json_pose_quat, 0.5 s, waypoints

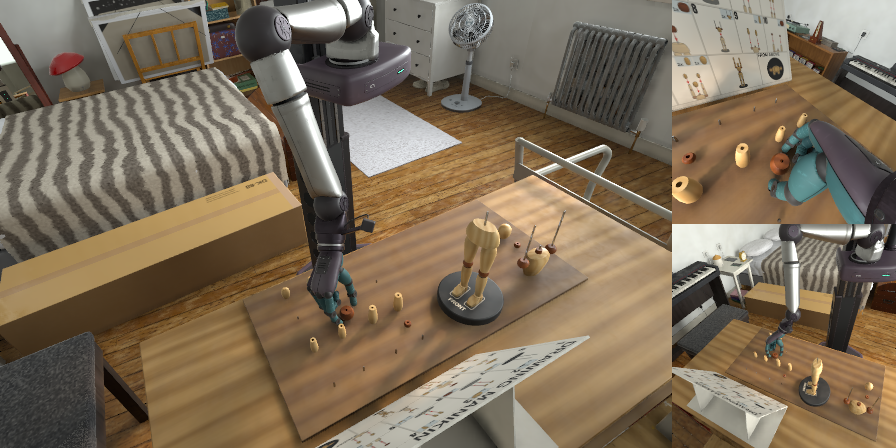R 381 -427 26, 37 6 -93, 17 -99 0, 28, tips 15 17 124, 15 77 126, 6 43 74, -10 41 66, -22 39 60. Base. Camera 763 -793 721, -55 53 -64, 74 67 -8
{"arm": {"position": [0.381, -0.427, 0.026], "rotation": [0.017, -0.978, -0.084, -0.192], "gripper": 0.028, "thumb": [0.015, 0.017, 0.124], "index": [0.015, 0.077, 0.126], "middle": [0.006, 0.043, 0.074], "ring": [-0.010, 0.041, 0.066], "little": [-0.022, 0.039, 0.060]}, "base": [0.000, 0.000, 0.000]}

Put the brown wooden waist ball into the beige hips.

{"arm": {"gripper": 0.015, "thumb": [0.015, 0.024, 0.124], "index": [0.015, 0.064, 0.125], "middle": [0.006, 0.044, 0.073], "little": [-0.021, 0.039, 0.060]}}
